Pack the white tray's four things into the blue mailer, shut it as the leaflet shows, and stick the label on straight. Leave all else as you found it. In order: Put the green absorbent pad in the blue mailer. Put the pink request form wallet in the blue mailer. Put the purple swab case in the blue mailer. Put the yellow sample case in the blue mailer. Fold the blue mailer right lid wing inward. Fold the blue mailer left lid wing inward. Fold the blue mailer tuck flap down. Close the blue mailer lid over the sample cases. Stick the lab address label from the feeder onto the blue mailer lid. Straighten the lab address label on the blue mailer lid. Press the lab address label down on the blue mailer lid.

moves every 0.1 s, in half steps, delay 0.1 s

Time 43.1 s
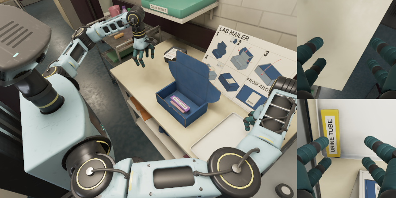C547 R582648328501600500436500577050t519467631i519534631m481533631r481467631e525593276 L476617428500600499442499419066t519541631i519459631m481459631r481541631e403581440

R497522499
R497544499500502500500
R499560498
R499562498
R499552498
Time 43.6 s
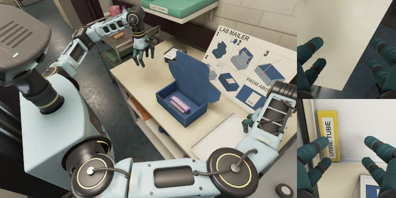C547 R582656328500600500437500578050t519467631i519534631m481533631r481467631e525597277 L476617428500600499442499419066t519541631i519459631m481459631r481541631e403581440

R496538501 L496498498
R491520508
R483508517
R478504525
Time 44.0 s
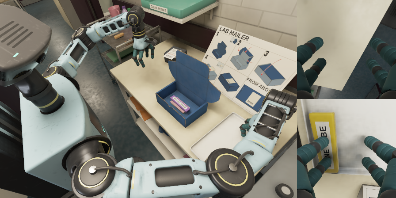C547 R582661329501600500437501578051t519466631i519534631m481533631r481467631e525599278 L476617428500600500442499419066t519541631i519459631m481459631r481541631e403581440

R478504528 L500500500
R478504528
R480500524
R491482508t500502501
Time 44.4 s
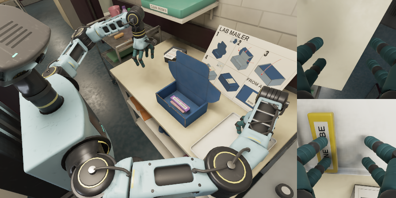C547 R579661333501600499437501578052t519466631i519534631m481533631r481466631e525600279 L476617428500600499442499419066t519541631i519459631m481459631r481541631e403581440

R506464491e503482501
R523458467t500501500e504474492
R531466454e503482493
R526480460e503488498
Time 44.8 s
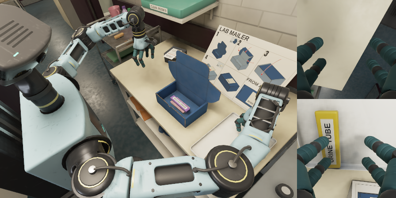C547 R581656330501600500437500578050t519467631i519534631m481533631r481467631e525596277 L476617428500600499442499419066t519541631i519459631m481459631r481541631e403581440

Re501498504
hold
hold
hold
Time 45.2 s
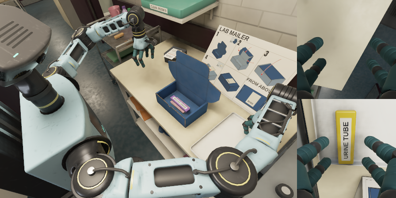C547 R583655328500600500437500578050t519467631i519534631m481533631r481467631e525596277 L476617428500600499442499419066t519541631i519459631m481459631r481541631e403581440

hold
R499516498500502500500
R499532498
R499542498
